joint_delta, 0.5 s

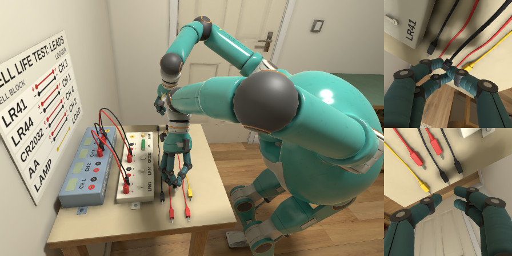R joints 146 66 -107 110 -76 90 -89, 491 -216 92, 1 -33 -95, 91 -39 14, 18, tips 0 -18 145, 12 17 147, -12 17 147. L joints 146 46 -111 103 -74 86 -73, 487 123 53, 4 40 -91, -87 -44 -23, 0, tips 0 6 144, 12 -14 147, -12 1 144. Torso joints 322. Base. Camera 553 550 526, -18 -82 -55, -98 16 8

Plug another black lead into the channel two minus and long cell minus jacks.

R476283431437459629610501t500500500i500500500m500500500 L464697569613485320526500t500488494i500514495m500506497 B500500500
